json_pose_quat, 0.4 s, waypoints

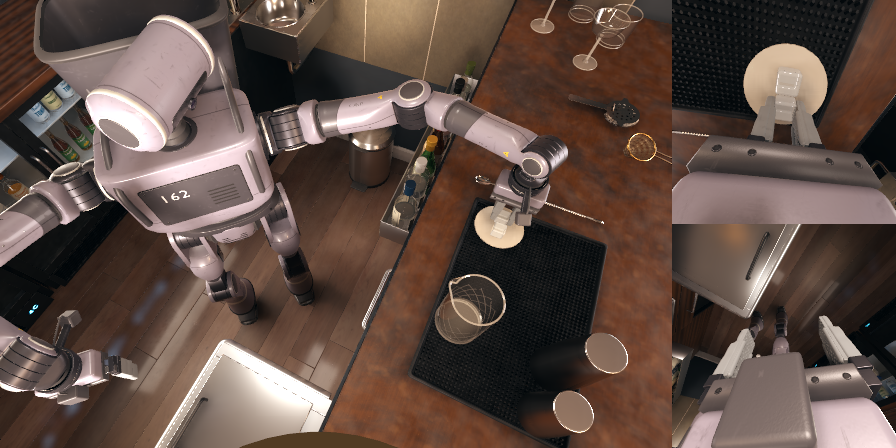R 477 -251 1138, 0 0 -100, 0 -100 0, 94. L 415 641 1150, 1 0 -100, -72 -70 -1, 26. Camera 714 173 1924, -46 12 -88, 32 95 -4
{"right": {"position": [0.477, -0.251, 1.138], "rotation": [0.000, -1.000, 0.000, 0.000], "gripper": 0.094}, "left": {"position": [0.415, 0.641, 1.150], "rotation": [0.002, -0.921, 0.389, -0.003], "gripper": 0.026}}

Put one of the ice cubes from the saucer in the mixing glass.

{"left": {"position": [0.444, 0.608, 1.257], "rotation": [0.038, -0.974, 0.208, -0.080], "gripper": 0.017}}
